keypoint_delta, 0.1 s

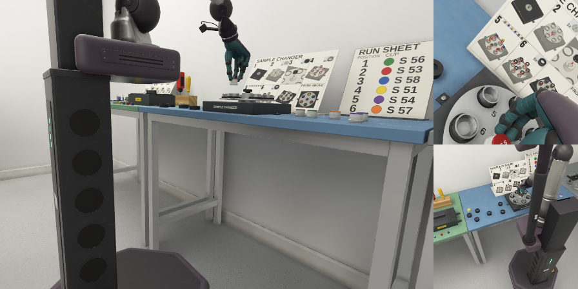R 62 -90 971, 0 100 -1, 62 0 79, 21, tips 15 27 124, 24 63 125, 6 64 125, -10 43 56, -22 42 51. Base. Camera 861, 1 17 98, 100 -3 0

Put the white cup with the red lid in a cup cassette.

R552503461507500512490499486t501515496i498492498m500493497r500500500l501499501 B500500500
